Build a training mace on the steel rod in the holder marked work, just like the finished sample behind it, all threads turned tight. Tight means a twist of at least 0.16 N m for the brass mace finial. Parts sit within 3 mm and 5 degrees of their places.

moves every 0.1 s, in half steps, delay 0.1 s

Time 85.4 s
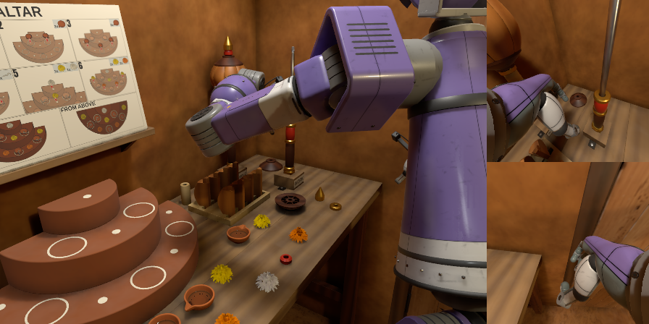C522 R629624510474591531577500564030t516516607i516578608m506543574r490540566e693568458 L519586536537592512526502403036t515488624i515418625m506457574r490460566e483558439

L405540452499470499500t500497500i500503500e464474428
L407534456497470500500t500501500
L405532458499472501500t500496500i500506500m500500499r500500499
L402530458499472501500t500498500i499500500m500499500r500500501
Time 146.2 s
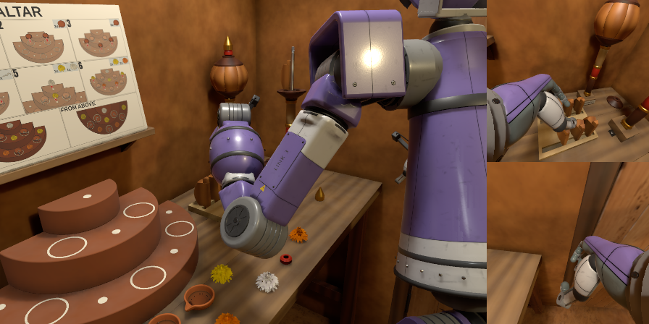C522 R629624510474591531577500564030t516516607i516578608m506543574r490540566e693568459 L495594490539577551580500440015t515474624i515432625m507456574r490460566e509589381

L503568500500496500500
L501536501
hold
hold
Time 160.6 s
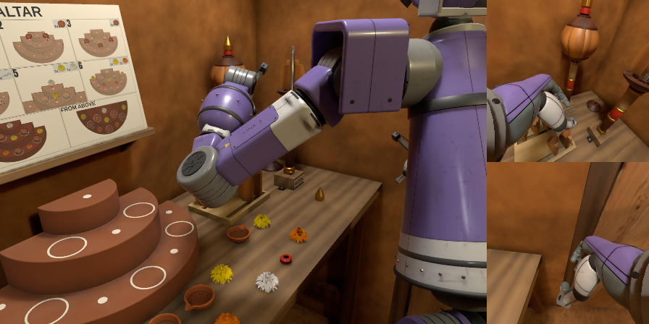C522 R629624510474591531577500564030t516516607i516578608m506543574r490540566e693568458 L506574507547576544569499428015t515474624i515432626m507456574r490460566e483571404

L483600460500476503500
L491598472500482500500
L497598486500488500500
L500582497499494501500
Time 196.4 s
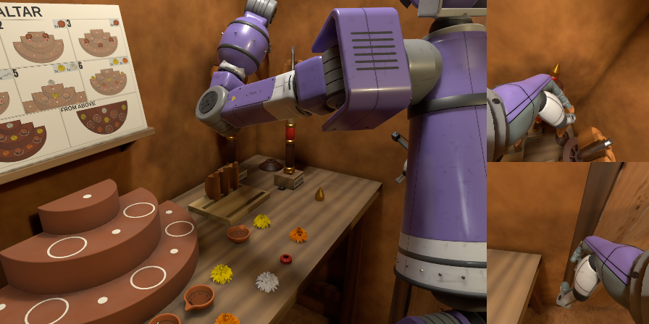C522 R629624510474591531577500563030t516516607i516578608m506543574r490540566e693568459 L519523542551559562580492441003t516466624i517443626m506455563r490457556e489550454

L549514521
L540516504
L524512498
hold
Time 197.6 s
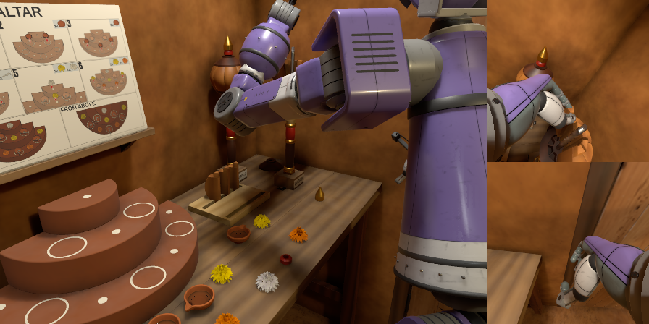C522 R629624510474591531577500563030t516516607i516578608m506543574r490540566e693568459 L531527547549556567585487449002t516466624i517443626m506455563r490457556e497553461

L503508497498486493500
L501506499500494497500
L496506496
L491506495
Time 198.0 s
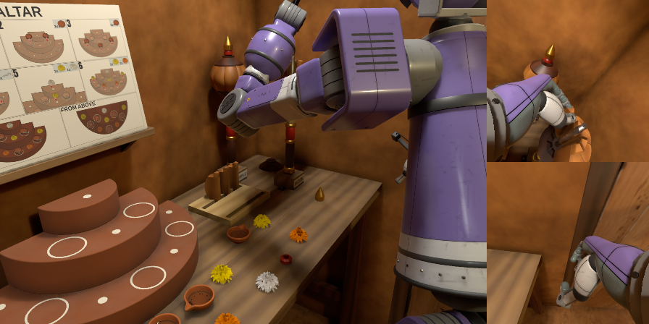C522 R629624510474591531577500564030t516516607i516578608m506543574r490540566e693568459 L531529546545555570588484456002t516466624i517442626m506455563r490457556e499554462

L491506495
L493506496e488498492
L496506499
L500504500
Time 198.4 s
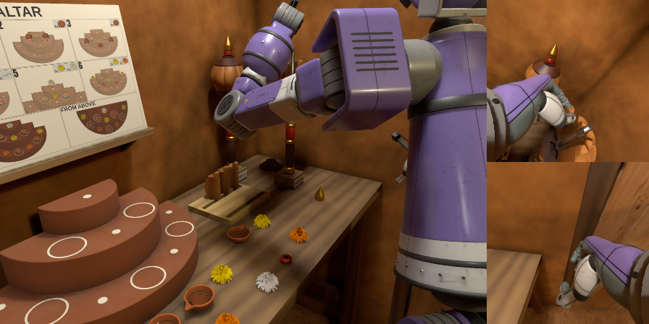C522 R629624510474591531577500564030t516516607i516578608m506543574r490540566e693568459 L530530545545555570588484456002t517466624i517442626m506455563r490457556e497555460

hold
hold
hold
L507502504496502507500
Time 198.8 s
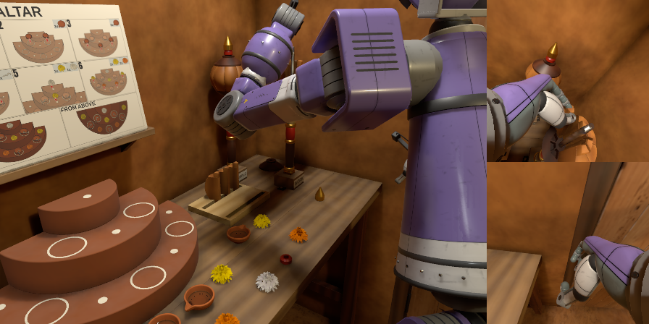C522 R629624510474591531577500564030t516516607i516578608m506543574r490540566e693568459 L530530545545555570588484456002t517466624i517442626m506455563r490457556e497555460

L515502511492504512500
L515500514492514512500
L510500515496528507500
L503500514497536503500
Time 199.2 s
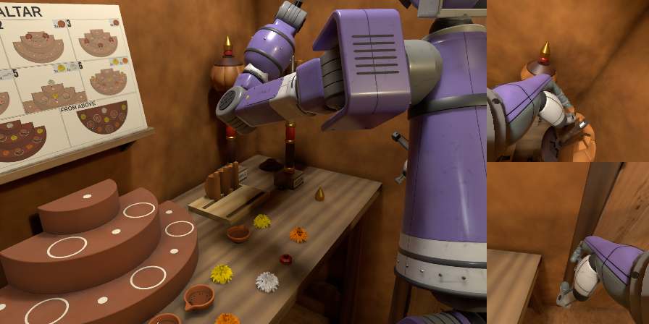C522 R629624510474591531577500563030t516516607i516578608m506543574r490540566e693568459 L533531547546562564586488450002t517466624i517442626m506455563r490457556e499553462

L502500513500538500500
L503500511500538500500
L505500513500540500500
L505500513501540499500
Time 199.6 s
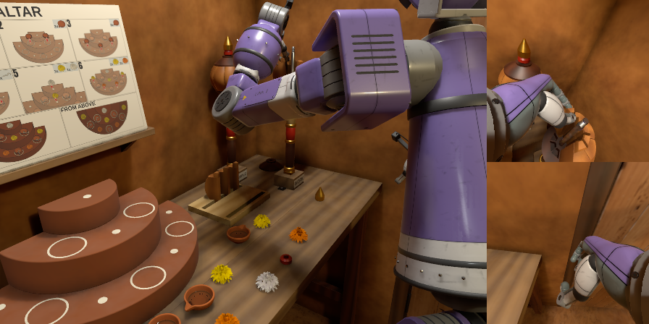C522 R629624510474591531577500564030t516516607i516578608m506543574r490540566e693568459 L534531549561563548569488428003t517466624i517442626m506455563r490457556e496552460

L506500511501538499500
L507500510500538500500
L509500511500540500500
L509500511500538500500
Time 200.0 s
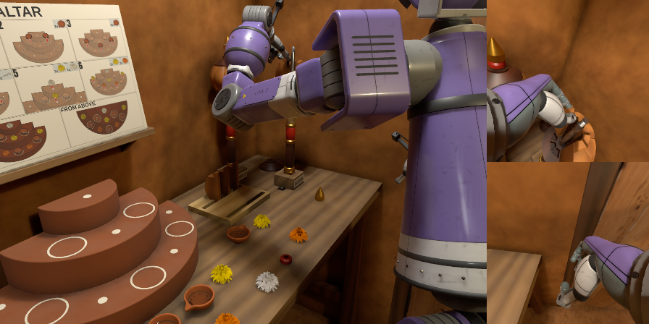C522 R629624510474591531577500564030t516516607i516578608m506543574r490540566e693568459 L536531551573562529545488412003t517466624i517443626m506455563r490457556e496551461

L507500510500538500500
L509498508500536500500
L509500505501530499500
L506500503500516500500
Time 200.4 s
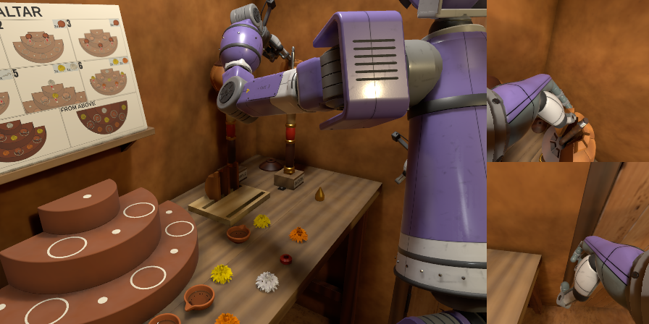C522 R629624510474591531577500563030t516516607i516578608m506543574r490540566e693568459 L538531552578562507518488402003t517466624i517443626m506455563r490457556e500546466

hold
L500498500500500500500
hold
hold
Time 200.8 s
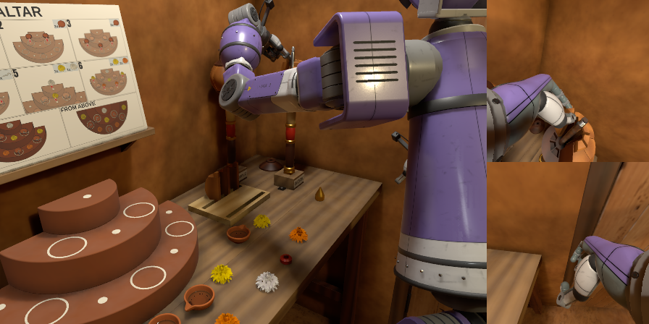C522 R629624510474591531577500564030t516516607i516578608m506543574r490540566e693568459 L538531552578562505516488402003t517466624i517443626m506455563r490457556e500545467

Lt501492497i500508497
Lt501500500i500501500
Lt500501500i500499500
Lt500501500i500498500
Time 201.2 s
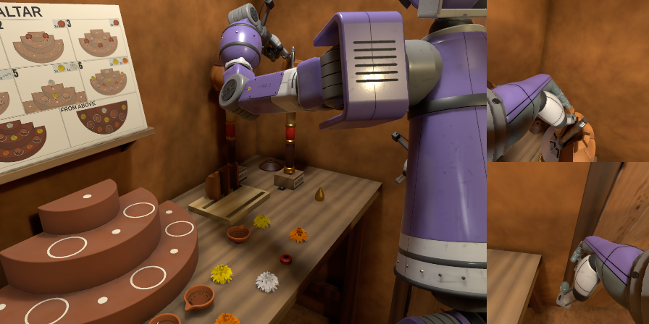C522 R629624510474591531577500564030t516516607i516578608m506543574r490540566e693568459 L538531552578562505516488402005t517468624i517441626m507455563r490457556e500546467

Lt500502500i500498500
Lt500502500i500498500
Lt500502500i500497500m500500501
Li500497500m500500502r500501503
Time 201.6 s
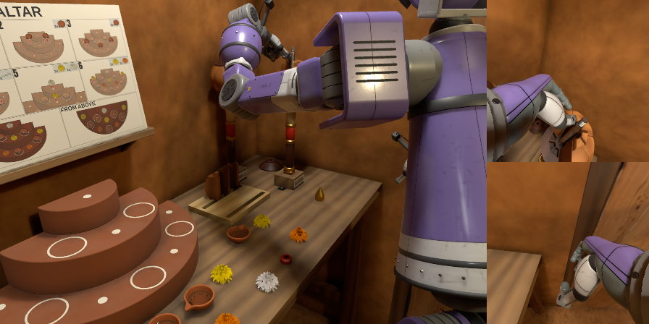C522 R629624510474591531577500564030t516516607i516578608m506543574r490540566e693568459 L538531552578562505516488402008t516470624i517439626m507455563r490457556e500546467

Lt499500500i499497500m500503504r500501505
Lm500501504r500501505
L500496500t499500500m500501507r500501505
L499486501r500501505
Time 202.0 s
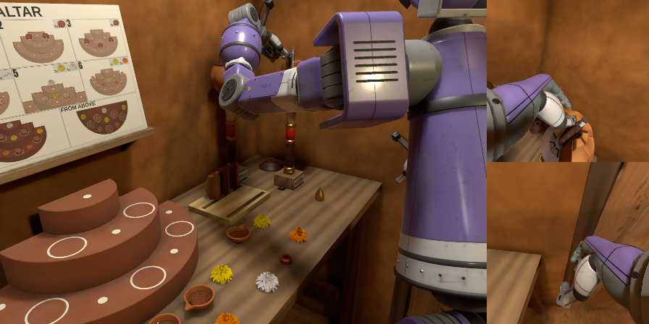C522 R629624510474591531577500564030t516516607i516578608m506543574r490540566e693568459 L538531552578562505516488402009t516470624i516436626m507456567r490458561e500546467

L500480503m500499504r500501504
L500478503m500500502r500501503
L502484510m500500502
L501492523
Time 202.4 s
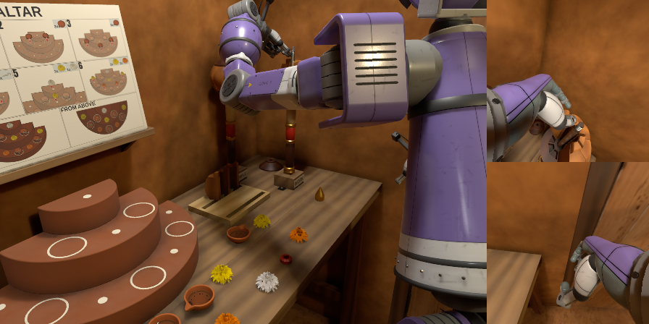C522 R629624510474591531577500563030t516516607i516578608m506543574r490540566e693568459 L538527553578562505516488402009t515470624i516436626m507456572r490460566e501543468

L502504524m500500502
L502512513
L499514501
L500512494
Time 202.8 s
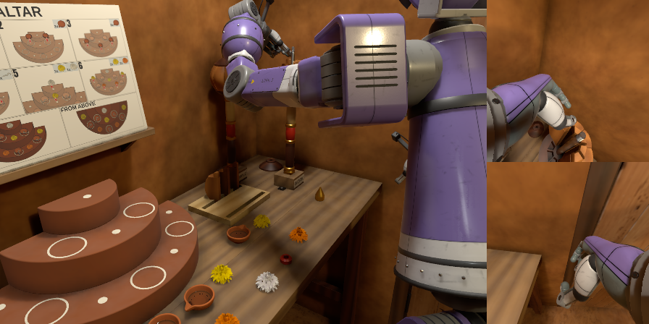C522 R629624510474591531577500563030t516516607i516578608m506543574r490540566e693568459 L539528556578562505516488402009t515470624i516436626m507456574r490460566e503541470

L503512491
L504512493
L503508494
Lt499500500
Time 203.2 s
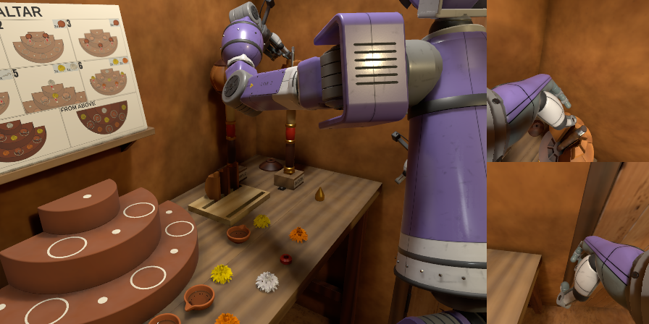C522 R629624510474591531577500564030t516516607i516578608m506543574r490540566e693568459 L539530555578562505516488402009t516470624i516436626m507456575r490460566e502544469

hold
hold
L486482498t497502500i499498500
L470464491t497504500i499497500
L452454472501496501500t499504500
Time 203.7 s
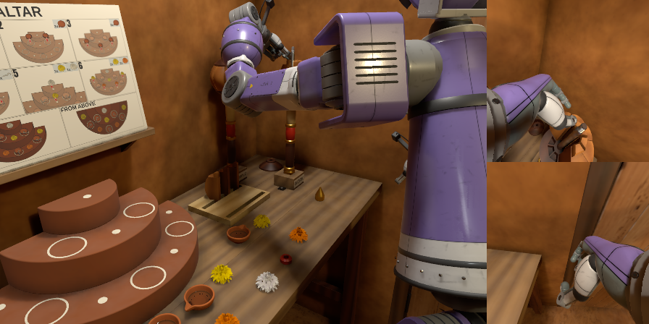C522 R629624510474591531577500563030t516516607i516578608m506543574r490540566e693568459 L538529554578562505516488402010t515471625i516435626m507456575r490460566e502543468

L446460449503492503500
L449486422503486506500t501500500e440522438
L460518402503484506500
L465538394503482506500
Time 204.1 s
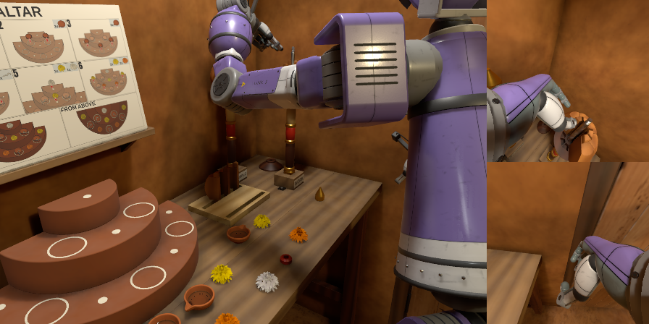C522 R629624510474591531577500564030t516516607i516578608m506543574r490540566e693568459 L528522545576564511522490403015t514475625i515433626m507456575r490460566e494542462

L465546396503482506500
L461550401502480507500
L460554405500480506500
L456560409500480506500
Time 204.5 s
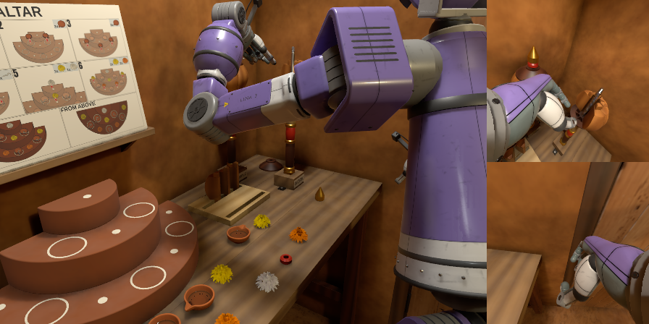C522 R629624510474591531577500564030t516516607i516578608m506543574r490540566e693568458 L520531524571567524536494407014t515474625i515433626m507456575r490460566e481553439

L453564415499480507500e486538380
L451570424499482507500e511556401
L448574435497482506500
L441582443497478506500
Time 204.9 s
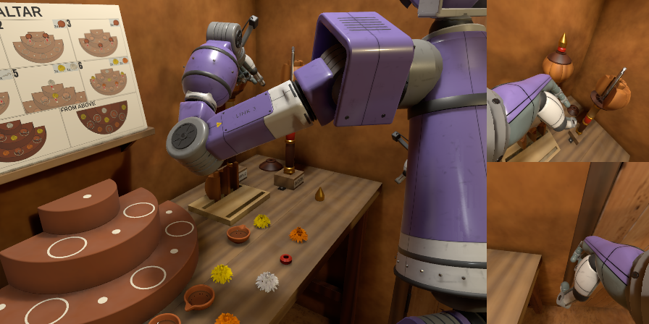C522 R629624510474591531577500564030t516516607i516578608m506543574r490540566e693568458 L510544506563570534550497413014t515474625i515433626m507456575r490460566e477561414

L439586451497478506500
L436592462497478506500
L434594477496476507500
L433594492495476506500
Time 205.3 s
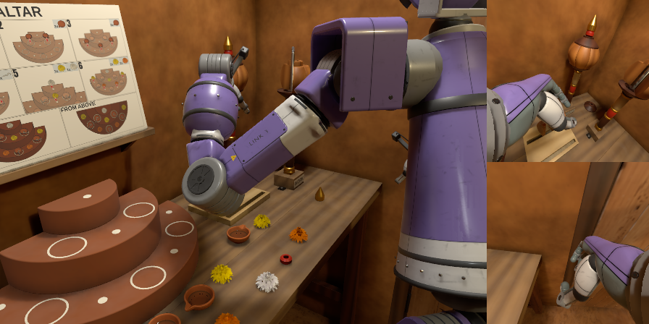C522 R629624510474591531577500564030t516516607i516578608m506543574r490540566e693568459 L497562496555572543563498422014t515474625i515433626m507456575r490460566e487576399

L435596505496476504500
L437596518497476506500
L443592526497478506500
L456596530496482504500
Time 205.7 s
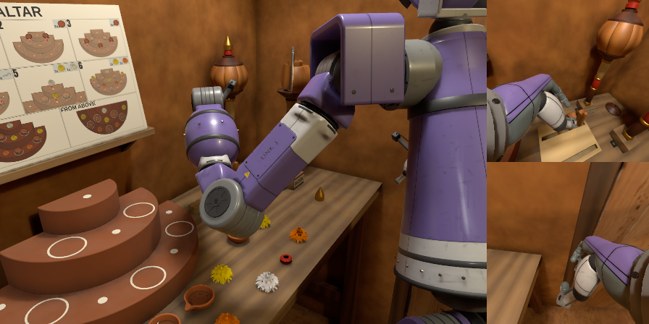C522 R629624510474591531577500564030t516516607i516578608m506543574r490540566e693568459 L483581497544575549575499434014t515474625i515433626m507456575r490460566e495583393

L471594528497488503500
L489582520
L499564513501496501500
L502538504
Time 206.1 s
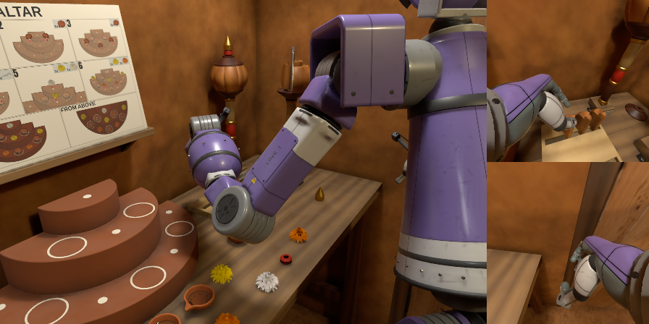C522 R629624510474591531577500563030t516516607i516578608m506543574r490540566e693568459 L476600503538577551580499441014t515474625i515433626m507456575r490460566e500587395

hold
L500502500
hold
hold
hold
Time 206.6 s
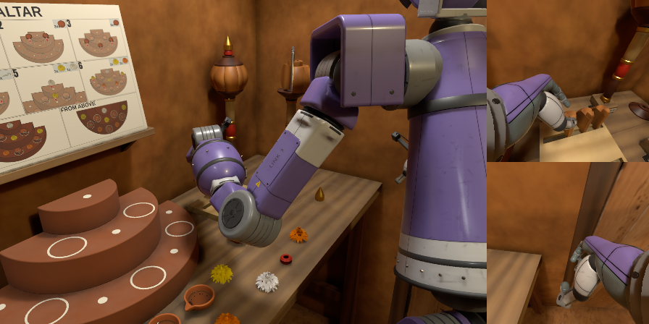C522 R629624510474591531577500564030t516516607i516578608m506543574r490540566e693568459 L476605504537577552581500442014t515474625i515433626m507456575r490460566e502589395

L504516507t500499500i500501500
L507532512
L507538512t500499500
L506532511
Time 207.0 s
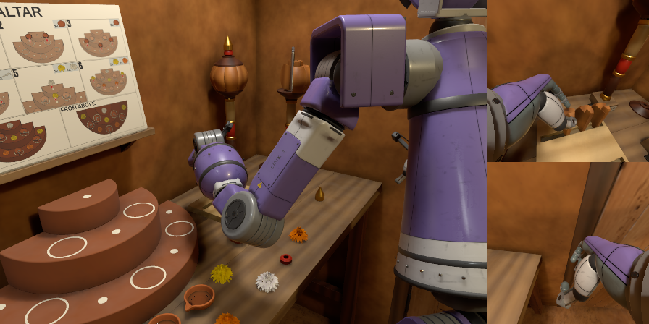C522 R629624510474591531577500563030t516516607i516578608m506543574r490540566e693568459 L477609505537577552581500441013t515473625i515434626m507456575r490460566e503590396

L504520507
hold
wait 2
Lt500495500i500507500
hold
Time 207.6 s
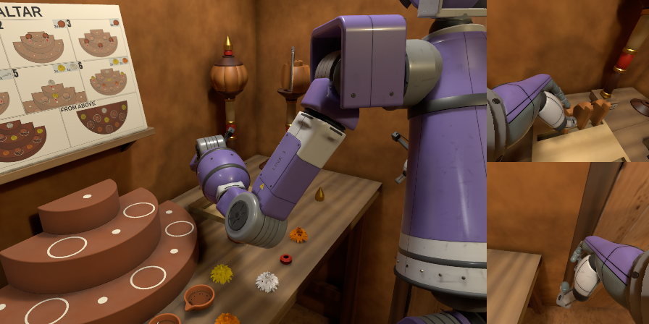C522 R629624510474591531577500564030t516516607i516578608m506543574r490540566e693568459 L478613506537577552581500442013t515473625i515434626m507456575r490460566e505591397

Lt500495500i501508500
L500502500t500495500i501506500
Lt500495500
L500502500499502499500t500496499i501506498m500500499
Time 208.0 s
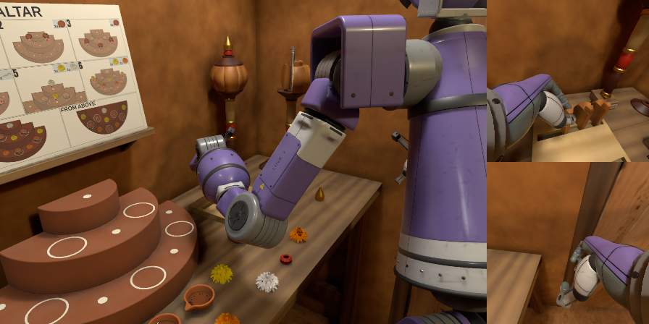C522 R629624510474591531577500564030t516516607i516578608m506543574r490540566e693568459 L478613506537577552581500442004t515468625i516441627m507456575r490460566e505591397

Lt501490496i502512495m500500497r500500497
L500500500500500500500t501488496i502513495
Lt501487495i502513495m500500497r500500497
Lt502484495i503515494m500500497r500500497
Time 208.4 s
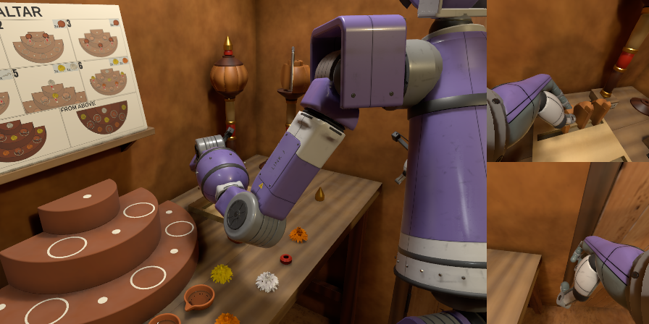C522 R629624510474591531577500564030t516516607i516578608m506543574r490540566e693568459 L478613506538577552581500441003t515467624i516443626m507456572r490460564e505591397

Li503516494m500500497r500500497
Lt502484495m500500497r500500497
Lm500500497r500500497
L500490500m500500497
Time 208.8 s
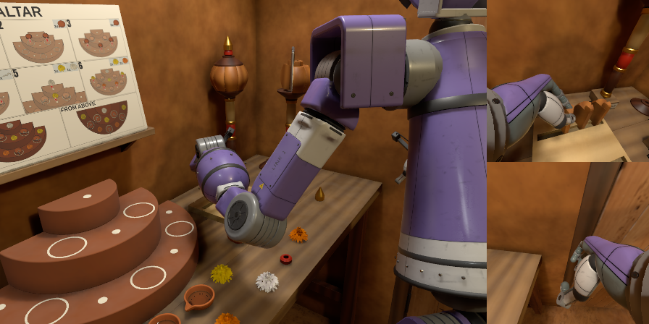C522 R629624510474591531577500564030t516516607i516578608m506543574r490540566e693568459 L478613506538577552581500441002t515467624i517443626m507456568r490460560e505591397

L500474500m500500497r500499498
L500452500
L500432500m500500497r500499498
L500418500
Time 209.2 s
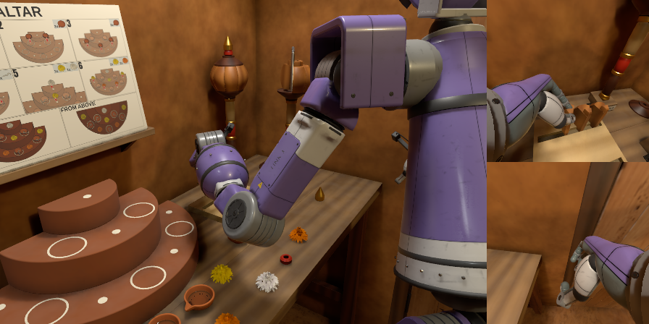C522 R629624510474591531577500564030t516516607i516578608m506543574r490540566e693568459 L478608506538577552581500441002t515467624i517443626m507456565r490459558e503590397

L501416499
L501412496m500499499r500498499
L504412493
L514410485500500497500
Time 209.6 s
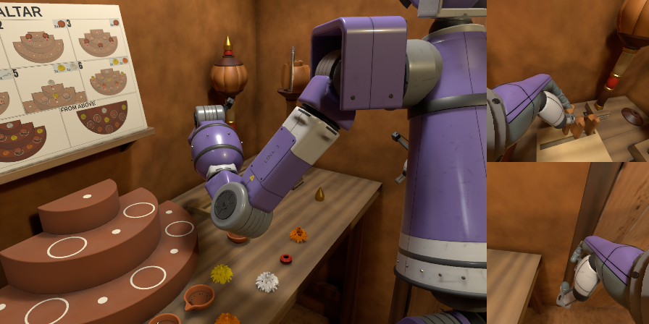C522 R629624510474591531577500564030t516516607i516578608m506543574r490540566e693568459 L478590506538577552581500441002t515467624i517443626m507456563r490458556e497586400

L527414474501500496500
L537414472501502496500
L543408477500502494500
L545400490500502494500
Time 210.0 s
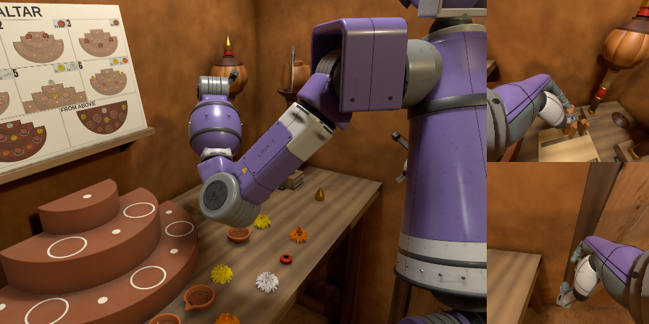C522 R629624510474591531577500564030t516516607i516578608m506543574r490540566e693568459 L484569501540575552581498441003t515467624i517443626m507455562r490457555e490580403

L544400506503500494500
L542400520503500494500t503484495
L541402530501502496500
L538406541500502497500
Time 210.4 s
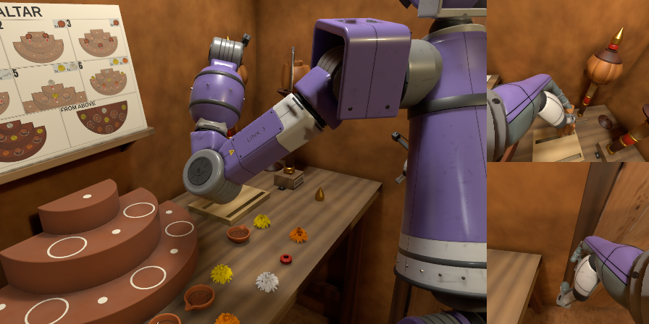C522 R629624510474591531577500563030t516516607i516578608m506543574r490540566e693568459 L493551502542573553581496441003t515467624i517443626m507455562r490457555e483571412

L537408551501500496500
L532420557e487426581
L528430561e506446588
L533446570501502499500
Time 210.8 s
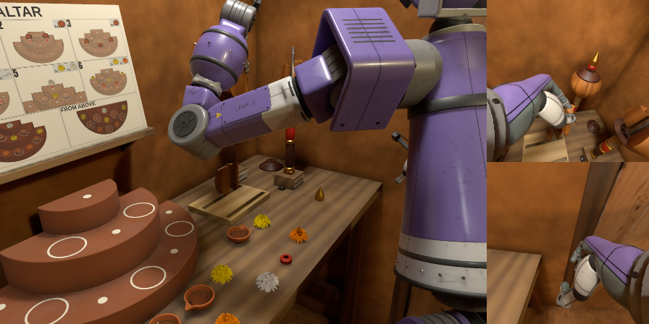C522 R629624510474591531577500563030t516516607i516578608m506543574r490540566e693568459 L500532512544573553581494441002t516466624i517443626m507455562r490457555e476553428

L542466578503502497500
L551480583504500496500
L555490584503500494500
L554496583503500494500
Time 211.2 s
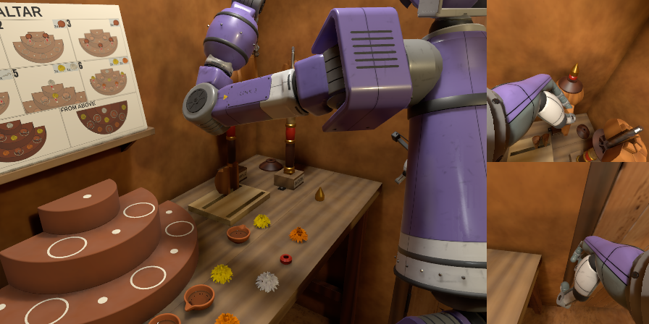C522 R629624510474591531577500563030t516516607i516578608m506543574r490540566e693568459 L509524527545572553580493441002t516466624i517443626m507455562r490457555e483547447

L554498583504500496500
L555502568504498496500
L555508546
L552514527
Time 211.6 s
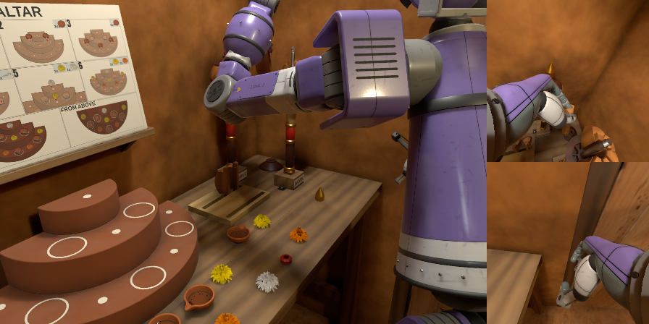C522 R629624510474591531577500563030t516516607i516578608m506543574r490540566e693568459 L522523545548569554580490441002t516466624i517443626m507455562r490457555e495545462

L544516508
L530512498
L514506497
hold
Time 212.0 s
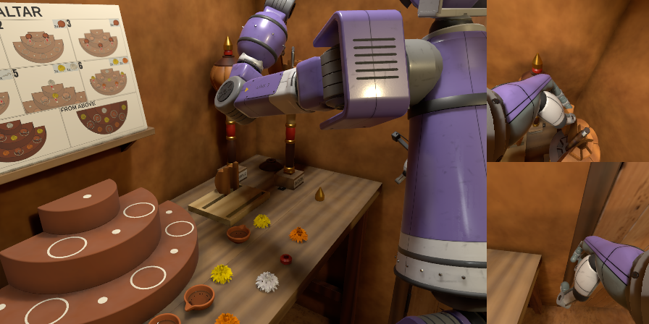C522 R629624510474591531577500563030t516516607i516578608m506543574r490540566e693568459 L530526547548569555580491441002t516466624i517443626m507455562r490457555e498547464

hold
hold
hold
L501502499498496496500
L504506496497490494500
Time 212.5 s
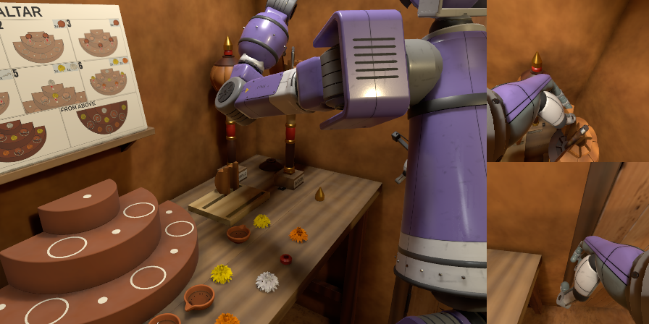C522 R629624510474591531577500564030t516516607i516578608m506543574r490540566e693568459 L530526547548569555580491441002t516466624i517443626m507455562r490457555e498547464

L505508494496486493500
L505508494496486496500
L503506497497492497500
L501506499
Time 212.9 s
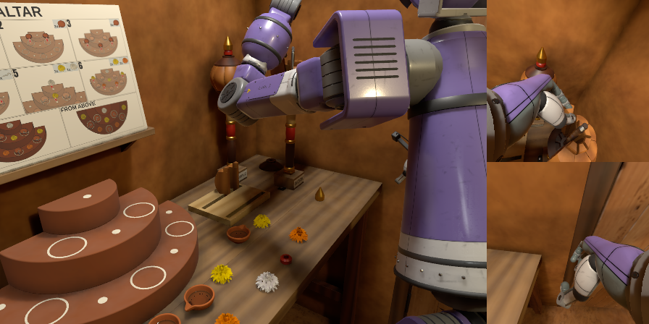C522 R629624510474591531577500563030t516516607i516578608m506543574r490540566e693568459 L531528546546568557585486449002t516466624i517443626m507455562r490457555e500548465

L497508497
L493506496
L489506495
L490506496t504484494
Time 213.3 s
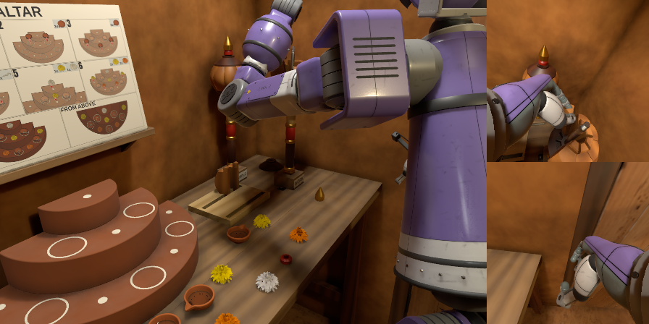C522 R629624510474591531577500564030t516516607i516578608m506543574r490540566e693568459 L531529545546568557585485450002t516466624i517443626m507455562r490457555e500549465

L496506499
L500504500
hold
Lt501485495
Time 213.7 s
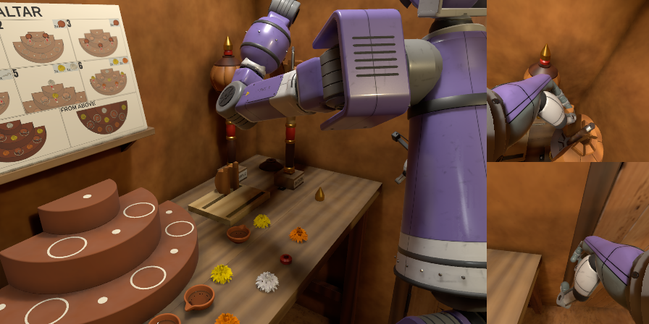C522 R629624510474591531577500564030t516516607i516578608m506543574r490540566e693568459 L529530545546568557585485449002t517466624i517443626m507455562r490457555e499550463

hold
hold
L509500505495500506500
L516500512489502512500
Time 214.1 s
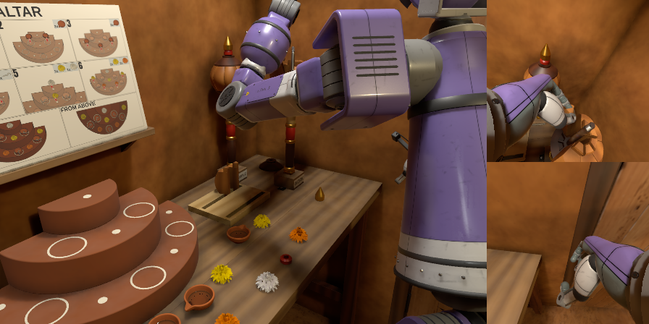C522 R629624510474591531577500564030t516516607i516578608m506543574r490540566e693568459 L530530545546568557585485449002t517466624i517443626m507455562r490457555e499550463

L518500516489512512500e508474515
L515500516492522509500
L508500515497530506500
L506500514500536503500
